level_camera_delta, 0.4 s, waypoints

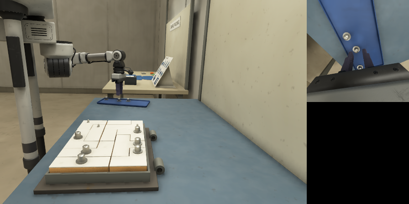R -200 257 1197, 0 100 -1, -26 -1 -96, 28. Base. Camera 316, 1 25 97, 100 -3 0

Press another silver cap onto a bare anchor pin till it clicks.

R497502508501500500500 B500500500
